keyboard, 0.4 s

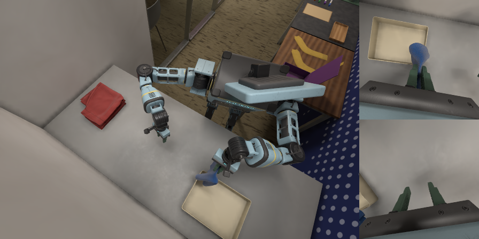R -75 971 328, -2 98 -19, -63 14 76, 46. L 217 826 116, -20 94 -28, -80 1 60, 10. Base. Camera 1907, 3 90 43, 100 -4 0

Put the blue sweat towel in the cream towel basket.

L> a11 s32 i1 x2
